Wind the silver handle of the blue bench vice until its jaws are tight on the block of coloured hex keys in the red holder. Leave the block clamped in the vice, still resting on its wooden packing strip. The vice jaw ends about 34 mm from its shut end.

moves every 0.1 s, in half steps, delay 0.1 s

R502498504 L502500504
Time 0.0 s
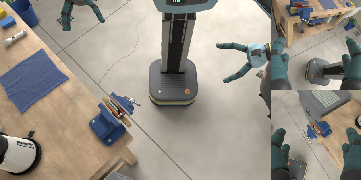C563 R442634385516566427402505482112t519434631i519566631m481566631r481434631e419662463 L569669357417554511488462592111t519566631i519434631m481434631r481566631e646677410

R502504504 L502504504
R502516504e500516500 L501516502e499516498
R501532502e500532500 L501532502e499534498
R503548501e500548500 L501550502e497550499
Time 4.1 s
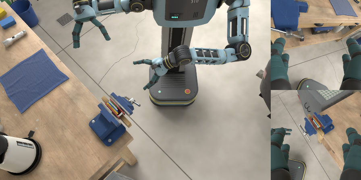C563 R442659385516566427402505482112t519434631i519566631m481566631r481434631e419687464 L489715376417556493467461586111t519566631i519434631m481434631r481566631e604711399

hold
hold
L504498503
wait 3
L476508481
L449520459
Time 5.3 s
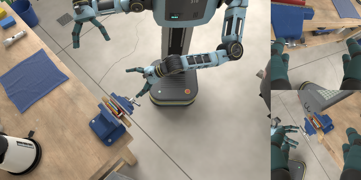C563 R442659385516566427402505482112t519434631i519566631m481566631r481434631e419687464 L479720367417556494467461586111t519566631i519434631m481434631r481566631e594709399

L499542464
L523554461
L531572464
L525588474
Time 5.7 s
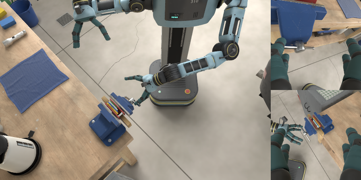C563 R442659385516566427402505482112t519434631i519566631m481566631r481434631e419687464 L478728360417555493468462586111t519566631i519438632m481434631r481566631e590709400

L510604493i500494498
L490606512502498499500
L469594536i500493497
L453576556i500494497
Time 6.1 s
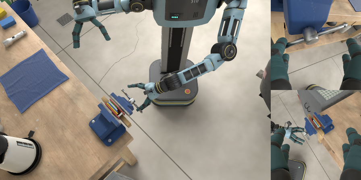C563 R442659385516566427402505482112t519434631i519566631m481566631r481434631e419687464 L478744359417555493468463587111t519566631i519435632m481434631r481566631e590715403

L438544573i500496498
L431514581e453510527
L433478580i500505503e456500519
L437448573i500510505e461490511
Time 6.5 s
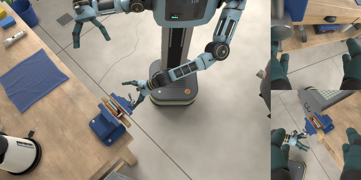C563 R442659385516566427402505482112t519434631i519566631m481566631r481434631e419687463 L468752369417556492467463587111t519566631i519421625m481434631r481566631e583718408

L450418560i500516508
L465396541i500520510
L486384516i500523511
L507384492i500524510
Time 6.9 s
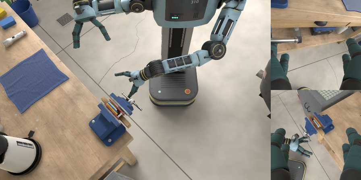C563 R442659385516566427402505482112t519434631i519566631m481566631r481434631e419687463 L461740378418556493465459584111t519566631i519423626m481434631r481566631e579716408

L529400465i500522508
L547424444i500514504
R504500498 L562454429i500505501
L570482423i500497499
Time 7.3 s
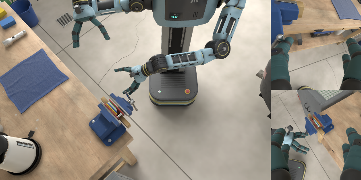C563 R442659386516566427402505482112t519434631i519566631m481566631r481434631e419687464 L466725372417556493466461585100t519566631i519450636m481434631r481566631e581710403

L567518425i500491498
L560546433i500486496
L547576447i500481495
L531596464i500477493e503534519
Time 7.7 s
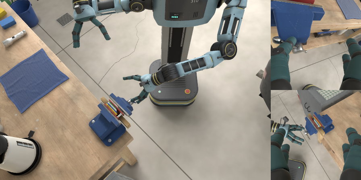C563 R442659386516566427402505482112t519434631i519566631m481566631r481434631e419687464 L477728360417555493467462586096t519566631i519454636m481434631r481566631e588709401

L511608490i500474492e489538526
L491608514i500472490e477536530
L468592539i500476490e466530531
L452570559i500484492
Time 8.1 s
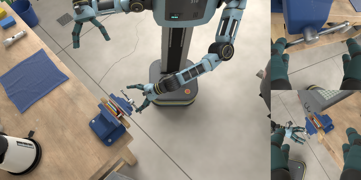C563 R442659385516566427402505482112t519434631i519566631m481566631r481434631e419687463 L477745358417555493468463587111t519566631i519432630m481434631r481566631e587715404

L439538574i500492496
R502498504 L433512580i500500501
L432476578i500507505
L438444571i500515509
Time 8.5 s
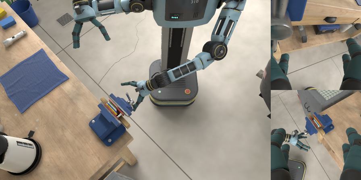C563 R442659385516566427402505482112t519434631i519566631m481566631r481434631e419687463 L467752369417556493467462586111t519566631i519412619m481434631r481566631e581718409

L451414557i500522513e475462486
L464396539i500527515e484452477
L483384515i500531515
R501498506 L503380492i500532514
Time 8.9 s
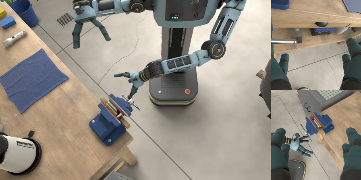C563 R442659385516566427402505482112t519434631i519566631m481566631r481434631e419687463 L461741376418556493464459584111t519566631i519417622m481434631r481566631e578715408

L529394465i500531512
L550424445i500520506
L567460429i500510502
R506498499 L572486422i500499500
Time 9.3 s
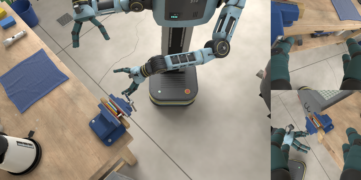C563 R441659386516566427402505482112t519434631i519566631m481566631r481434631e419687464 L465725371418556493466461585098t519566631i519451636m481434631r481566631e580708403

L568518427i500492498
L561548435i500486497
R501500502 L544578450i500480496
L528598467i500476494
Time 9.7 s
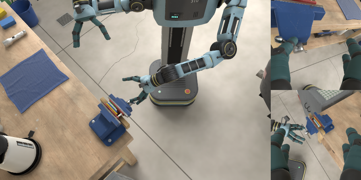C563 R442659386516566427402505482112t519434631i519566631m481566631r481434631e419687464 L476728359417555493467462587093t519566631i519457636m481434631r481566631e587708400

L509608491i500471492
L491610514i500470490
L471592535i500472489
L459566551i500481491
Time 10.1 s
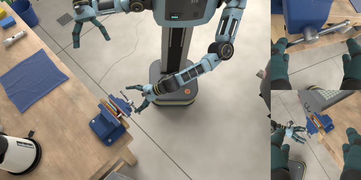C563 R442659385516566427402505482112t519434631i519566631m481566631r481434631e419687464 L476745357417555493468463587111t519566631i519433631m481434631r481566631e586713403

L455536557i500491495
L455518557i500498499
R503498501 L462504549i500505503e471506517
R503498501 L468494542i500511507
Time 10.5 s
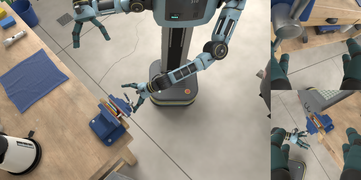C563 R442659385516566427402505482112t519434631i519566631m481566631r481434631e419687463 L468752365417556493467463587111t519566631i519415621m481434631r481566631e581716407

L475488533i500516509
L480486526i500520511
L488488520i500522511
Li500522510
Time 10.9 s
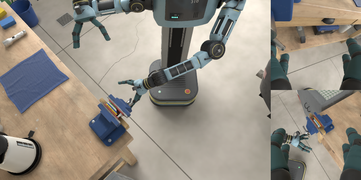C563 R442659385516566427402505482112t519434631i519566631m481566631r481434631e419687463 L464752370417556493466462586111t519566631i519421625m481434631r481566631e578716409

L496492509i500522509
Li500521507
Li500522507
L497494511i500522507
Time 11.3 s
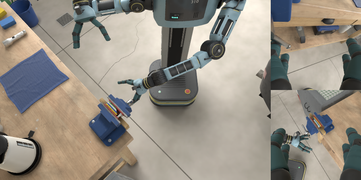C563 R442659385516566427402505482112t519434631i519566631m481566631r481434631e419687463 L464751370417556493466461586111t519566631i519429629m481434631r481566631e578716409

L506498508i500522507
L518502509
L538504521i500522506
L556502539
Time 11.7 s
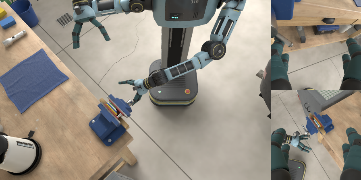C563 R442659385516566427402505482112t519434631i519566631m481566631r481434631e419687463 L466752369417556493466462586111t519566631i519435631m481434631r481566631e579717409

L573498559
L584496571i500500501
L587492576i500487497
R503498501 L580488571i500484496
